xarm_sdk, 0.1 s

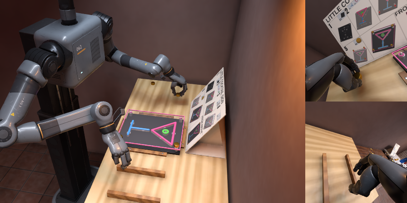R 402 -260 142, 0 2 -100, 83 -56 -1, 38, tips 17 19 123, 26 74 124, 6 74 125, -13 40 66. L 450 361 90, -1 0 -100, -91 -41 1, 17, tips 17 -29 124, 25 -64 125, 6 -63 124, -14 -42 56. Base. Camera 798 -937 1006, -29 75 -59, 93 37 1
right.set_servo_cartesian([401.7, -260.1, 142.4, -179.4, -0.8, 56.1])
right.set_gripper_position(341)
right.move_thumb(16.8, 19.1, 123.4)
right.move_index(26.0, 74.3, 124.2)
right.move_middle(5.6, 73.9, 124.6)
right.move_ring(-13.1, 40.3, 66.3)
left.set_servo_cartesian([450.1, 361.1, 89.9, 179.5, 0.0, -65.7])
left.set_gripper_position(154)
left.move_thumb(16.7, -29.3, 123.6)
left.move_index(25.0, -63.8, 124.6)
left.move_middle(5.6, -62.6, 124.3)
left.move_ring(-13.5, -42.4, 56.4)
base.move(0.0, 0.0, 0.0)

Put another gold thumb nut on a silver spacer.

right.set_servo_cartesian([401.6, -260.1, 142.2, -179.4, -0.8, 56.1])
right.set_gripper_position(335)
right.move_thumb(16.9, 19.2, 123.4)
right.move_middle(5.6, 73.6, 124.5)
right.move_ring(-13.3, 40.7, 66.1)
left.set_servo_cartesian([470.6, 313.7, 88.1, 179.5, -0.2, -75.3])
left.set_gripper_position(25)
left.move_thumb(17.5, -42.8, 119.9)
left.move_index(24.0, -56.6, 122.5)
left.move_middle(5.6, -56.2, 122.0)
left.move_ring(-13.4, -42.5, 56.3)
